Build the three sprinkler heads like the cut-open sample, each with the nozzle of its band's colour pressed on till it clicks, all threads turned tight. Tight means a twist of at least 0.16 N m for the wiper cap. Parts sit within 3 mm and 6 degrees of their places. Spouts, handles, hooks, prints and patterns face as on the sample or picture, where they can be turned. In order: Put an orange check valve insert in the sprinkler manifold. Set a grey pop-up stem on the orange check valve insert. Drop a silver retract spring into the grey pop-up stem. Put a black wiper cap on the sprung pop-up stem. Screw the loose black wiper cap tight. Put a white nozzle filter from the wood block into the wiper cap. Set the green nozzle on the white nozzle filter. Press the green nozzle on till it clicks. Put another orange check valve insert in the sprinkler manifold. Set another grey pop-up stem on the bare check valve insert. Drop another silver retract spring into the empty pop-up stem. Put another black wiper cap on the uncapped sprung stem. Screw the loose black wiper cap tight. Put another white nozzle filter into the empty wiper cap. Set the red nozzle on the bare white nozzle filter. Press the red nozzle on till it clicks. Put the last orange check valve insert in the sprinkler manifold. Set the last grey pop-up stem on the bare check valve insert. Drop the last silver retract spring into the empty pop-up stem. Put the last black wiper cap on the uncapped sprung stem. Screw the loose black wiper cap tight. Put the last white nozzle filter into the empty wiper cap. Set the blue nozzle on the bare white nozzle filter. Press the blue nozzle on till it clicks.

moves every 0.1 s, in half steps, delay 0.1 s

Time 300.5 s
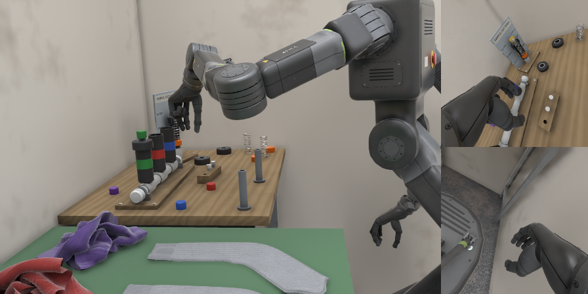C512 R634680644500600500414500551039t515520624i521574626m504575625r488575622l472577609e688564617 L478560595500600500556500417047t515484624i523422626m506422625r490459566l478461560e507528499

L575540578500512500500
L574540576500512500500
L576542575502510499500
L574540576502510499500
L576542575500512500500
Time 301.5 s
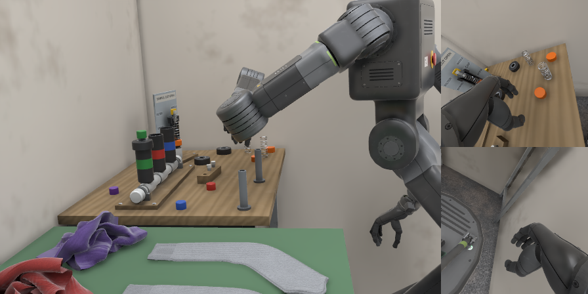C512 R634680644500600500414500551039t515520624i521574626m504575625r488575622l472577609e688564617 L515580633500600499540499408047t515484624i523422626m506422625r490459566l478461560e509545532

L548540547502508499500
L531532533500506500500
L515520515
L503510505
hold
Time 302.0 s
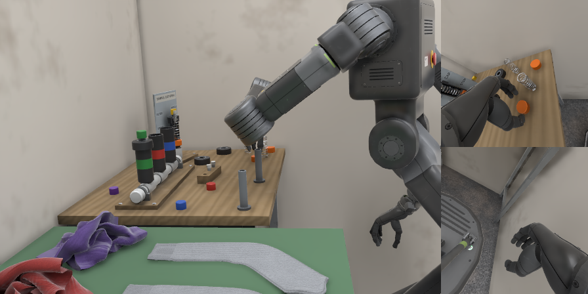C512 R634680644500600500414500551039t515520624i521574626m504575625r488575622l472577609e688564617 L524588642500600499535500406047t515484624i523422626m506422625r490459566l478461560e514550543

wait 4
L497498499
hold
hold
hold
L497514499500504500500t500497500i500504500m500503500
L497526499500506500500t500495500i500506500m500505500
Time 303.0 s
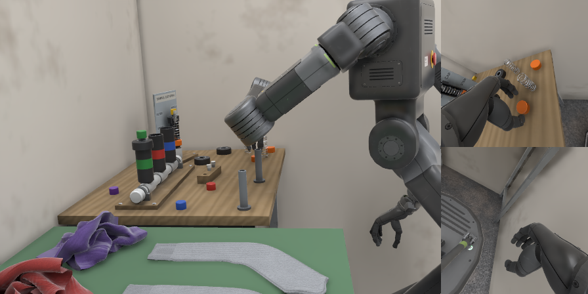C512 R634680644500600500414500551039t515520624i521574626m504575625r488575622l472577609e688564617 L524588642500600500535500406047t515484624i523422626m506422625r490459566l478461560e514550543

L496534497i500506500m500505500
L497528499502500499500t500496500i500506500m500505500
L499520498t500496500i500506500m500505500
L500510500500498500500t500496500i500506500m500505500
L497504499500498500500t500496500i500506500m500505500
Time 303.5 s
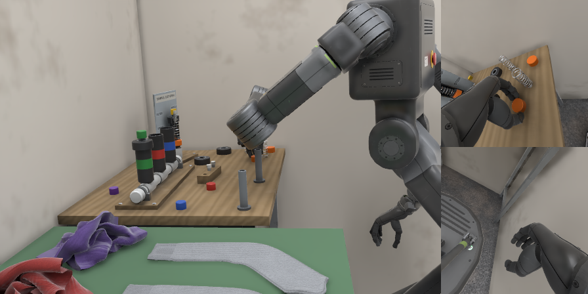C512 R634680644500600500414500551039t515520624i521574626m504575625r488575622l472577609e688564617 L525594642500600500533500406033t515478624i523431626m506430625r490459566l478461560e515552541

L497502499500498500500t500499500m500505500
L497502499500498500500t500501500i500501499m500505500
L497500499500498500500t500495499i500504499m500501499
L497490499t501488497i500506498m500502498r500500498l501500498
L495476498t501486497r500500497
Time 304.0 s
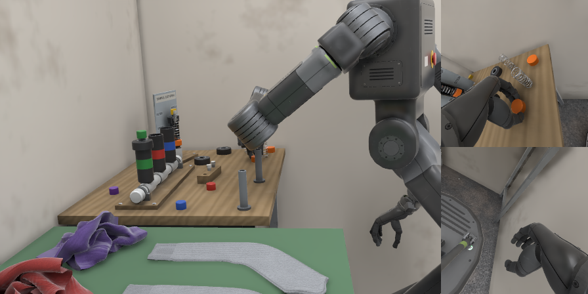C512 R634680644500600500414500551039t515520624i521574626m504575625r488575622l472577609e688564617 L524594642500600500534500406028t515478625i524435625m506435625r490459566l478461560e516553541

L483460489500498500500t501488498m500503499l501500497
L465452473500496500500i498506498m500504499r500500497
L441444457500494500500i498507498r500500497l501500497e468464460
L426440442499492498500
L416438436499492498500t501488497r500500497l500500498
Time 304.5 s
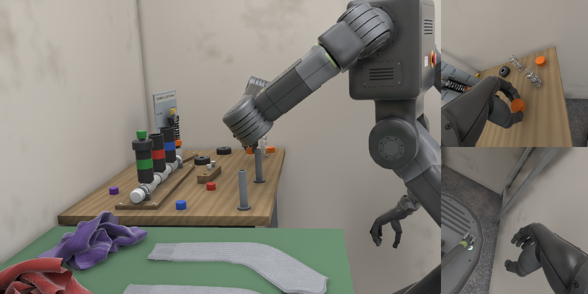C512 R634680644500600500414500551039t515520624i521574626m504575625r488575622l472577609e688564617 L519585637499600500537500407026t515476624i524435625m506434625r490459562l479461556e512548537

L414442432499492498500m500505498l500500498
L413446433500494500500t502488497r500499497l500500498
L413446433500494500500i499508498l500499498
L413448433500492500500t502487497
L409450430500492500500r499499498l500499499
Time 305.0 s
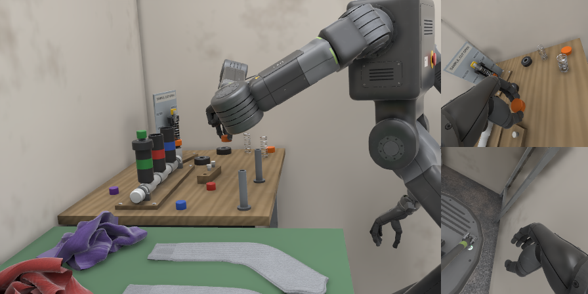C512 R634680644500600500414500551039t515520624i521574626m504575625r488575622l472577609e688564617 L499571621500600500542500409026t515476624i524435625m507434625r490459558l479460553e506538522

L411452430500492500500l500499499
L411454430499492498500t501486497r499499499e494456446
L410456432500492500500r500499499l500499499
L406458430500492500500
L408462429500494500500i499509498
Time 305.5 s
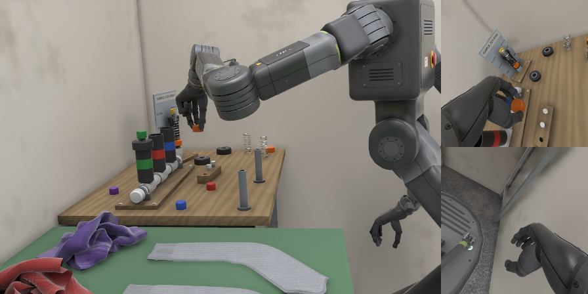C512 R634680644500600500414500551039t515520624i521574626m504575625r488575622l472577609e688564617 L478559604500600500548500412026t515476624i524435625m507434625r490458556l478459551e504528508

L408468429500494500500t502485497m499506499
L409476430500492500500
L416486436500492500500
L435506450
L455518467498496501500
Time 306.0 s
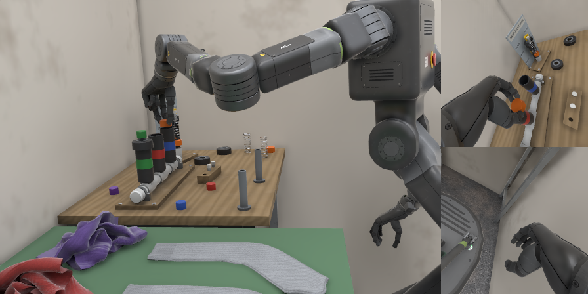C512 R634680644500600500414500551039t515520624i521574626m504575625r488575622l472577609e688564617 L457552588500600500553500416026t515476624i524435626m506434625r490457556l478458551e505523501

L478520484
hold
L497504499
hold
hold
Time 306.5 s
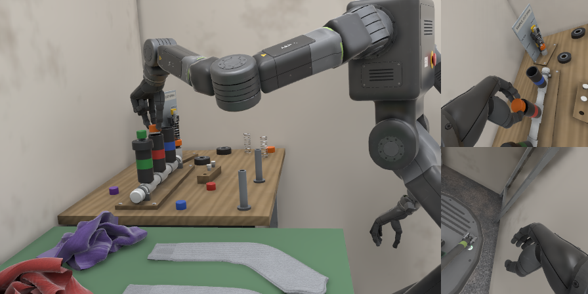C512 R634680644500600500414500551039t515520624i521574626m504575625r488575622l472577609e688564617 L451554583500600500555500416026t515476624i524435626m506434626r490457556l478458551e505523500

hold
L496506500
L496512502503500501500
L496518502
L497520499
L497514499
hold
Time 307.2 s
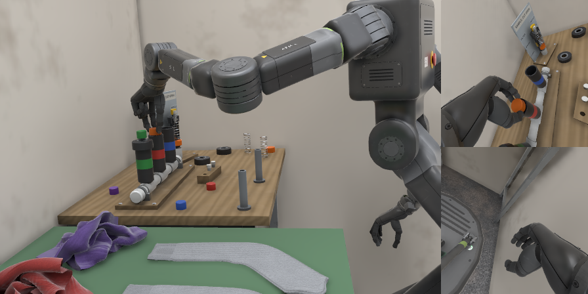C512 R634680644500600500414500551039t515520624i521574626m504575625r488575622l472577609e688564617 L451557584499600501555501416026t515476624i524435626m506434626r490457556l478458551e506524500

hold
L496502500500502500500t501489497i498507498m500504498
Lt500496499i499502499m500502499
L496500500500502500500t500501500i500499500m500499500
L497500499500502500500t500501500i501499500m500498500
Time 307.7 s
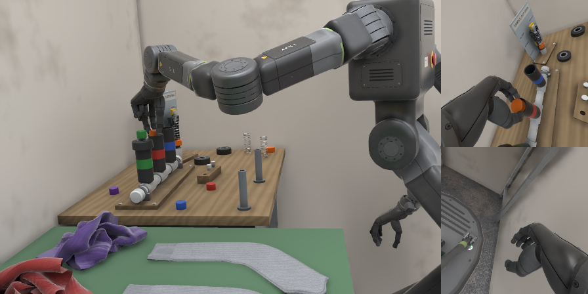C512 R634680644500600500414500551039t515520624i521574626m504575625r488575622l472577609e688564617 L451558584499600501554501416027t515477624i524435626m506434625r490457556l478458551e506525500

L497498499t500501500i501498500m500498500
L497498499500500500500t500502500i500498500m500497500
Lt500505500i500493500m500494500r500501502l500501501
Lt500506500i499491500m500493500r500503503
Lt500503500i499493500r500502506l501502505
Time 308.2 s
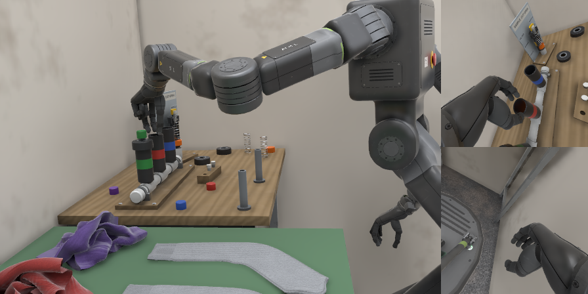C512 R634680644500600500414500551039t515520624i521574626m504575625r488575622l472577609e688564617 L451557584499600501554501416037t515481624i525429626m506428625r490458557l478459551e506525500

Li499497500r500501504l501501504
Lt500499500r500500503
Lr500499504l500501504
L497500499t500496500i500504500m500503500r500500505l500501504
L497490499t500497500i500502500m500501500
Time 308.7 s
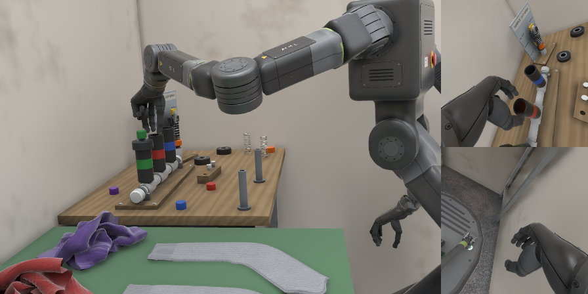C512 R634680644500600500414500551039t515520624i521574626m504575625r488575622l472577609e688564617 L451557584499600501554501416042t515482624i524424626m506425625r490460563l478461557e506525500

L500480500t500493499i500504499m500504499r500500501l501500500
L519474497500506500500t500499500m500501500l501500501
L543480495500512500500t500495499i500504499m500503499l501500500
L574490495500518500500t500500501i500501500m500501500l500500501e518486457
L595504495499520498500t500497500
